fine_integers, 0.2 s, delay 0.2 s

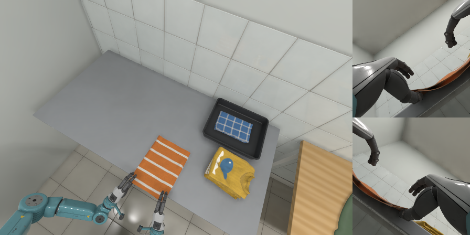R 586 -87 813, 96 20 -21, 20 5 98, 55, tips 15 12 125, 21 82 125, 4 82 125. L 589 85 816, 96 -20 -21, -20 4 -98, 55, tips 15 -12 124, 21 -82 125, 4 -82 125. Base. Camera 555 -103 1692, 45 16 -88, 45 -89 7
58571,-8725,81282,12369,15293,12372,5511,1540,1178,12470,2120,8169,12527,377,8210,12533,58884,8512,81563,-12423,15265,-12351,5530,1528,-1169,12425,2105,-8176,12533,417,-8221,12527,0,0,0

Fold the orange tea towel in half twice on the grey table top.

58538,-8679,80933,12366,15286,12383,4453,1542,1728,12471,2118,7544,12529,379,7582,12535,58898,8526,81125,-12415,15253,-12358,4411,1534,-1770,12427,2105,-7676,12534,419,-7593,12530,21,13,-1
